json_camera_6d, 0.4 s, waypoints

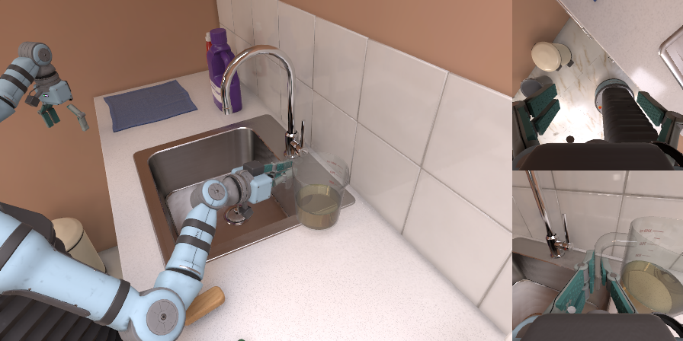R 77 2 836, 74 -22 64, 67 40 -63, 9. L -582 -136 1085, 7 78 62, 93 17 -32, 120. Camera 1560, -7 -78 -62
{"right": {"position": [0.077, 0.002, 0.836], "rotation": [0.111, -0.890, -0.442, 0.666, 0.397, -0.631], "gripper": 0.009}, "left": {"position": [-0.582, -0.136, 1.085], "rotation": [0.356, -0.602, 0.714, 0.932, 0.171, -0.320], "gripper": 0.120}}

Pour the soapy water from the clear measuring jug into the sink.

{"right": {"position": [-0.013, -0.012, 0.863], "rotation": [0.041, -0.917, -0.396, 0.834, 0.250, -0.491], "gripper": 0.001}, "left": {"position": [-0.583, -0.136, 1.084], "rotation": [0.356, -0.604, 0.713, 0.932, 0.170, -0.320], "gripper": 0.120}}
